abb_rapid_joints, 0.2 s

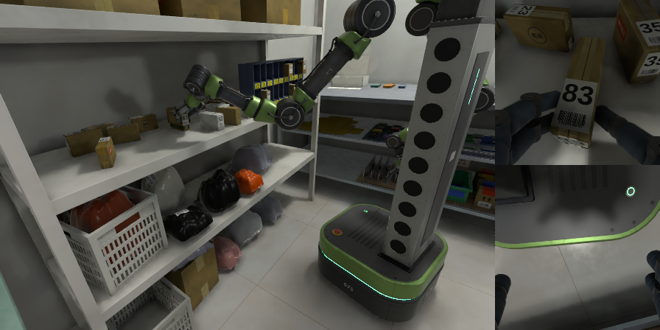R joints -5 -45 100 3 -95 4, 32 -218 446, 0 0 -100, 100 0 0, 126, tips 0 -75 146, 12 74 147, -12 74 147. L joints 51 34 86 52 -98 53, 606 663 880, 68 33 -65, 31 -94 -16, 29, tips 0 23 145, 12 -23 146, -12 -23 146. Torso joints 448. Base. Camera -399 1067 1114, 74 -53 -41, -61 -79 -6
T_ROB_R: MoveAbsJ [-5.1,-44.5,99.5,3.3,-94.9,4.2], vmax, fine, tool0;
T_ROB_R: g_MoveTo 126.1;
T_ROB_R: Set_thumb [0.0,-74.8,145.6];
T_ROB_R: Set_index [11.5,73.6,146.7];
T_ROB_R: Set_middle [-11.5,73.6,146.7];
T_ROB_L: MoveAbsJ [51.0,34.0,85.8,51.8,-97.9,53.2], vmax, fine, tool0;
T_ROB_L: g_MoveTo 28.9;
T_ROB_L: Set_thumb [0.0,23.4,144.8];
T_ROB_L: Set_index [11.5,-22.6,146.2];
T_ROB_L: Set_middle [-11.5,-22.5,146.1];
Set_torso [447.7];
Set_base [0.0,0.0,0.0];

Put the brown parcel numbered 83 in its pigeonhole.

T_ROB_L: g_MoveTo 13.9;
T_ROB_L: Set_thumb [0.0,14.4,142.5];
T_ROB_L: Set_index [11.5,-15.6,144.3];
T_ROB_L: Set_middle [-11.5,-16.1,144.2];
